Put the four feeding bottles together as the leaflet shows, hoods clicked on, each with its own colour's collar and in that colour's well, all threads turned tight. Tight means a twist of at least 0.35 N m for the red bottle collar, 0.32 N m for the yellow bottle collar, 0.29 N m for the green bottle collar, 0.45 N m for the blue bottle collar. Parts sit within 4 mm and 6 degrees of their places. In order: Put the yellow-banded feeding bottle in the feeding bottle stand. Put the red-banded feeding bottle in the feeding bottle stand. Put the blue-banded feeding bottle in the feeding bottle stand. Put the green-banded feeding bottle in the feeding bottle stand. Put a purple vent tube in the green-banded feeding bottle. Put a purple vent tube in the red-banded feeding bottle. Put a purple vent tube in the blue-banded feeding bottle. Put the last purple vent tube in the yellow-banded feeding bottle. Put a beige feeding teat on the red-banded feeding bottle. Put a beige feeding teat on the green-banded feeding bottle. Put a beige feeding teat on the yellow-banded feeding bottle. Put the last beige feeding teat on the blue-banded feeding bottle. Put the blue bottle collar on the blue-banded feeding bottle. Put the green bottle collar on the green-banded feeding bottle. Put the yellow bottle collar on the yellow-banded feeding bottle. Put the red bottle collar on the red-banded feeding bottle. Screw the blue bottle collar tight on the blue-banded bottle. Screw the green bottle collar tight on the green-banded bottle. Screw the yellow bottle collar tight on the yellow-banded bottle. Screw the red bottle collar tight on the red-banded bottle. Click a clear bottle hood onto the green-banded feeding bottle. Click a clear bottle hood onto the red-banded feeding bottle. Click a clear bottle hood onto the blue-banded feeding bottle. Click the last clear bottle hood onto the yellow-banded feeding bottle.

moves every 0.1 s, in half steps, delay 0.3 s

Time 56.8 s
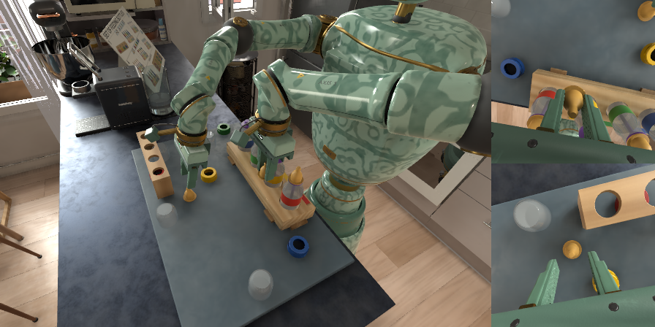C544 R464627359484598492454500589042e494560432 L515608354499600500454499589025e569539307

R500500500 L514520530
hold
hold
L502498501
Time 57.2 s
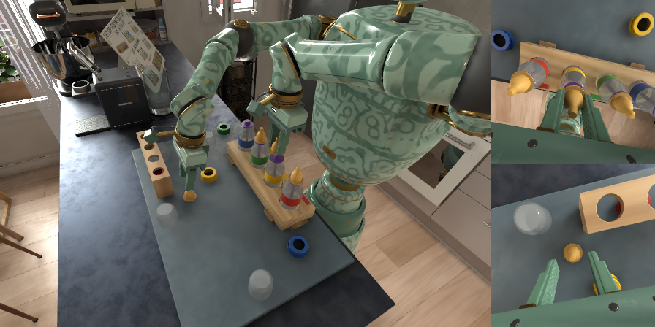C544 R464628359484598491454500589042e494561431 L522604368499600500454500589025e567531314

hold
hold
R503530499499500497500 L504506500
R505560498 L506512501
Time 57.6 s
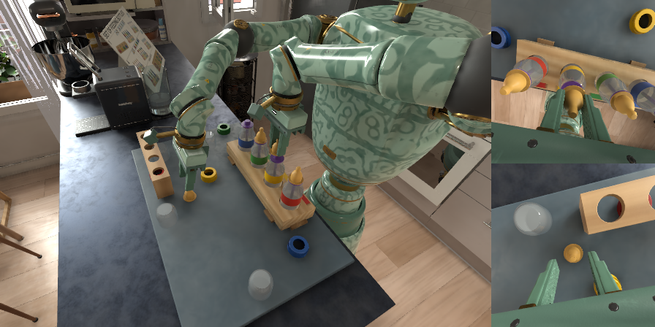C544 R463628359484598491454500589042e494561431 L522605368500600500454499589025e567532314

R504564497498498499500 L504516500
R501546498 L501518498
R502528501 L502518501
R502512501500500500500 L502516501
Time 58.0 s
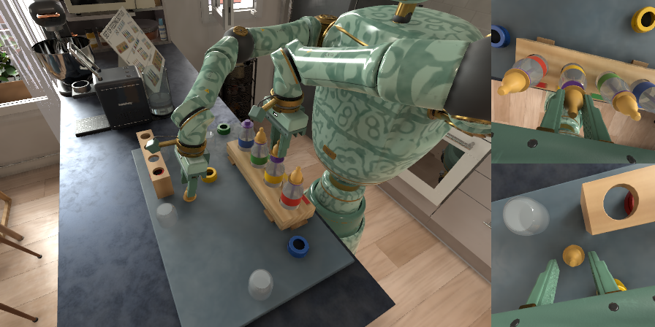C544 R464636359485598491454501589042e494565430 L522607368500600500454499589025e566533314

L502510501
hold
hold
R500500500500500500471
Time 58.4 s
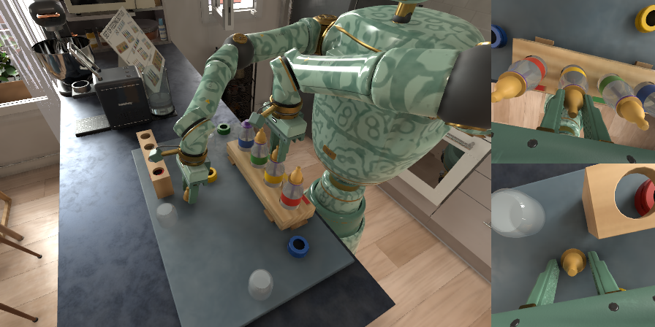C544 R464641359485598490454502589042e495569430 L522611368500600500454499589025e565535314

hold
hold
hold
hold
hold
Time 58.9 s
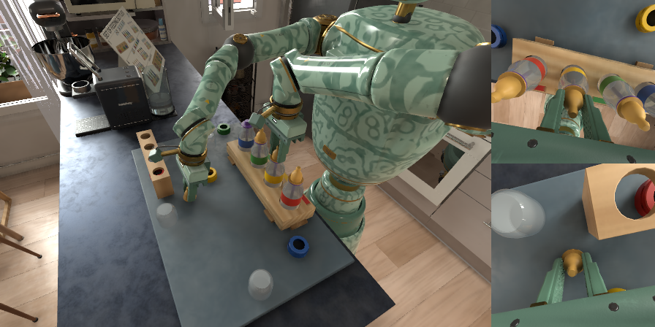C544 R464641359485598490454502589025e495569430 L522611368500600500454500589025e565535314

L500502500500500500513
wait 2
L502498501
R506488505 L502484501
R512468515 L502458501
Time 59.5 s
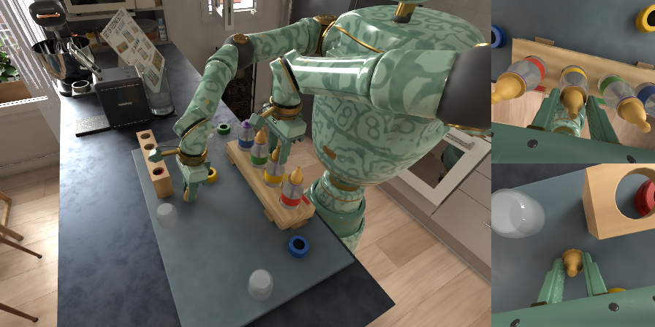C544 R464641359485598490454502589025e495569430 L522611368500600500454500589038e565535314

R524448531 L500428500
R540440548 L501406498
R552438561 L508414477500498500500
R556440565 L518448439500494500500
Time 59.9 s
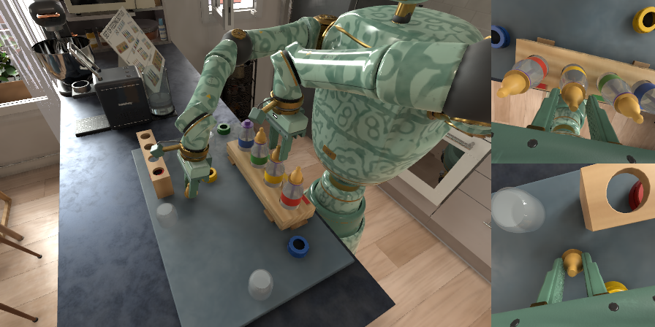C544 R465637360485598490454502589025e494567432 L522606368500600500454499589038e566533314

R558440566 L525490409500490500521
R559442565504502497500e493458566 L528522399501490498500
R558442566 L526540403501492498500
R559442569 L528548404498492499500
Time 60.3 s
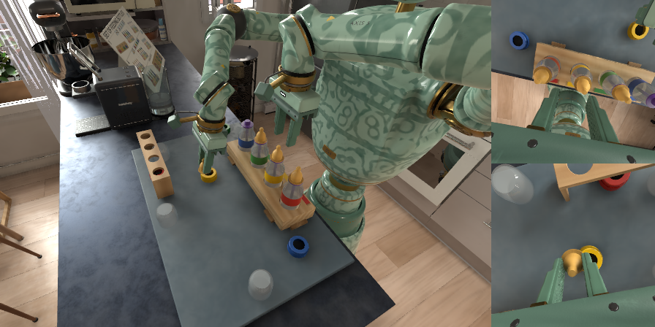C544 R476624373484598489453502588025e489556446 L524591360499600500452499588039e575525311

R559442569 L527552406498490499500
R560442567 L527556410498490499500
R558446566 L522568419498492499500
R557456568502500496500 L519582433497494501500
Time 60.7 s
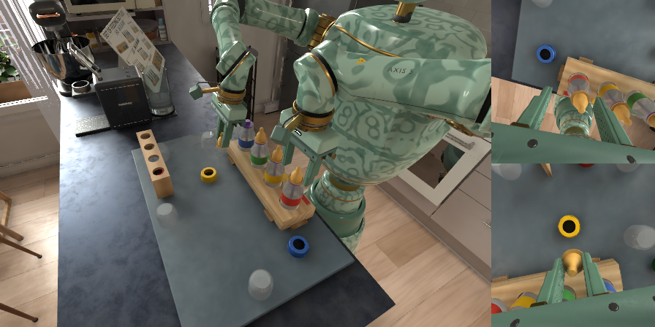C544 R487613386484598490454501589025e488547460 L530600340499600501446499584059e586532298

R550476560 L513592457
R535502541 L506600480
R520516522 L500590496
L500572500
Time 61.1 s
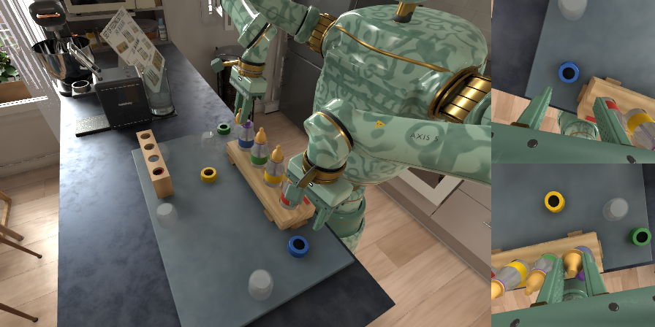C544 R499602400484598490453502589025e490540473 L534615324499600501442499581059e595543290

L500544500
L502520501
hold
hold
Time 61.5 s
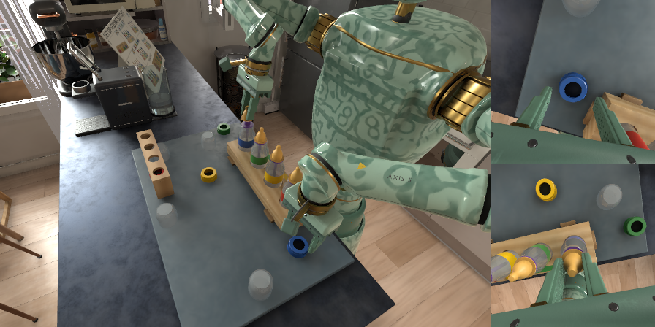C544 R502605404485598491454501589025e490540477 L534632322499600500442499581059e594553288

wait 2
R502506501 L501520503501500498500
R502512501501500503500 L501538503
R502516501 L501542503
R502516501 L500530500500498500500
